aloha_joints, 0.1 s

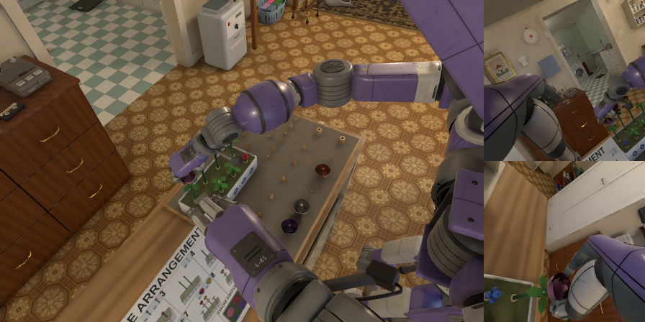R joints 99 -4 -86 52 58 -48 0, 640 143 201, 32 -17 -93, 54 84 3, 24, tips 15 18 124, 15 71 126, 7 44 72, -10 40 64. L joints 104 116 -51 124 125 -52 -6, 343 350 502, 40 -27 -88, -83 29 -47, 96, tips 15 12 123, 21 -106 124, 4 -106 125, -13 -107 122. Torso joints 486. Base. Camera 223 503 909, 33 -52 -78, -88 -46 -7
[1.809, 2.019, -0.898, 2.167, 2.184, -0.904, -0.103, 1.00, 0.015, 0.012, 0.123, 0.021, -0.106, 0.124, 0.004, -0.106, 0.125, -0.013, -0.107, 0.122, 1.722, -0.071, -1.506, 0.905, 1.013, -0.844, 0.004, 0.25, 0.015, 0.018, 0.124, 0.015, 0.071, 0.126, 0.007, 0.044, 0.072, -0.010, 0.040, 0.064, 0.486, 0.000, 0.000, 0.000]

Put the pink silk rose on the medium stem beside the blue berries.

[1.808, 2.019, -0.898, 2.167, 2.184, -0.904, -0.102, 1.00, 0.015, 0.012, 0.123, 0.021, -0.106, 0.124, 0.004, -0.106, 0.125, -0.013, -0.107, 0.122, 1.712, -0.072, -1.509, 0.900, 1.007, -0.835, 0.003, 0.22, 0.015, 0.020, 0.124, 0.015, 0.069, 0.126, 0.007, 0.044, 0.072, -0.010, 0.040, 0.064, 0.486, 0.000, 0.000, 0.000]
